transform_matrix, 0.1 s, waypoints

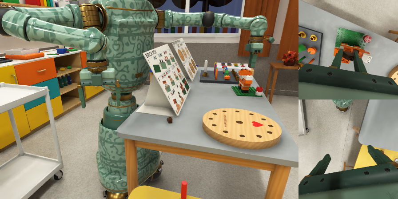R 334 -387 851, -1 0 -100, 68 74 0, 110. L 608 434 893, -1 -1 -100, 51 -86 0, 31. Base. Camera 896 -775 1110, -61 71 -35, 76 65 -1
right matrix: -0.736 0.677 -0.008 0.334 0.677 0.736 0.003 -0.387 0.008 -0.003 -1.000 0.851; gripper: 0.110
left matrix: 0.863 0.505 -0.008 0.608 0.505 -0.863 -0.006 0.434 -0.009 0.001 -1.000 0.893; gripper: 0.031
base: 0.000 0.000 0.000

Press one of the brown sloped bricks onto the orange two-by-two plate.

right matrix: -0.736 0.677 -0.008 0.334 0.677 0.736 0.003 -0.388 0.008 -0.003 -1.000 0.851
left matrix: 0.865 0.501 -0.004 0.608 0.501 -0.865 0.000 0.433 -0.003 -0.002 -1.000 0.888; gripper: 0.000
base: 0.000 -0.001 0.000
